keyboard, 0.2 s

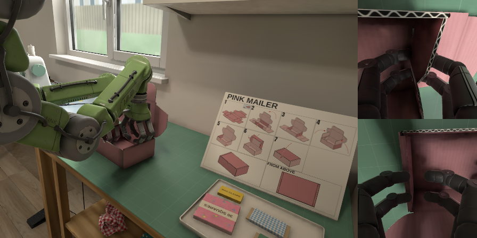R -122 338 679, -1 100 1, -77 -2 63, 18, tips 19 -17 129, 18 17 129, -18 17 129, -18 -17 129. L -272 403 802, -14 97 20, -76 -23 60, 0, tips 18 -1 138, 18 -15 139, -18 -15 141, -18 1 135. Base. Camera 417, 3 33 94, 100 -9 0

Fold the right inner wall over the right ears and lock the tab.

R> a7 f7 w6 z3 index 0 1 1 middle 0 1 1
